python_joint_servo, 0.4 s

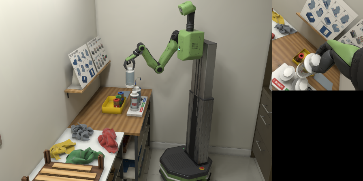R joints 24 10 123 -111 15, 521 -221 413, 1 0 -100, 96 -28 1, 41, tips 14 15 124, 24 71 126, 6 70 125, -10 43 55. Torso joints 939. Base. Camera 1221 2078 1141, -29 -88 -37, -95 32 -1
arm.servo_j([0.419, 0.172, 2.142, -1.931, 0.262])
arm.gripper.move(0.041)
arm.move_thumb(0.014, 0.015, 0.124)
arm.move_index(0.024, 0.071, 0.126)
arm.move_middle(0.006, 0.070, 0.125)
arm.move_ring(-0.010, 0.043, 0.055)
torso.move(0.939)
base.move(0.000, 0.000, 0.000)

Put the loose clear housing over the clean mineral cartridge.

arm.servo_j([0.418, 0.179, 2.145, -1.932, 0.264])
arm.gripper.move(0.026)
arm.move_thumb(0.018, 0.051, 0.114)
arm.move_index(0.022, 0.052, 0.120)
arm.move_middle(0.005, 0.053, 0.118)
base.move(0.000, 0.000, -0.050)
